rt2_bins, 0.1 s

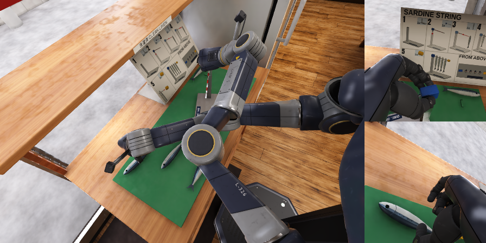R 627 122 74, 1 7 -100, 98 -20 0, 26, tips 16 19 107, 16 75 108, 7 43 74, -10 40 66, -21 39 60. L 513 -318 243, 25 -59 -77, -92 -38 -1, 12, tips 15 -32 124, 24 -59 125, 6 -59 125, -10 -43 56, -22 -42 51. Base. Camera 262 223 695, 36 -43 -83, -85 -51 -10

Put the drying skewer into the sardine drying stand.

0 128 128 128 128 128 128 186 128 128 128 128 128 128 128 128 128 128 128 128 128 128 128 128 128 126 128 128 128 255 128 128 128 128 128 128 128 128 128 128 128 128 128 128 128 128 128 128
